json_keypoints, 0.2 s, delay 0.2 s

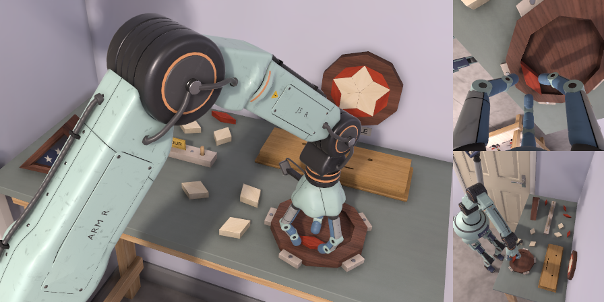R 482 -112 926, 0 0 -100, 73 -68 0, 39, tips 0 -28 147, 24 14 147, -23 14 146. Base. Camera -136 -409 1621, 62 51 -59, 64 -77 1
{"arm": {"points": [482.6, -112.2, 1046.5, 460.6, -91.4, 926.6, 504.1, -131.9, 926.4], "thumb": [0.0, -27.8, 146.9], "index": [24.2, 13.9, 146.7], "middle": [-23.5, 14.1, 146.1]}, "base": [0.0, 0.0, 0.000]}

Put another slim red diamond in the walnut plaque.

{"arm": {"points": [482.7, -112.1, 1067.3, 460.7, -91.4, 947.4, 504.1, -131.8, 947.1], "index": [24.0, 14.1, 146.6], "middle": [-23.6, 14.1, 146.1]}}
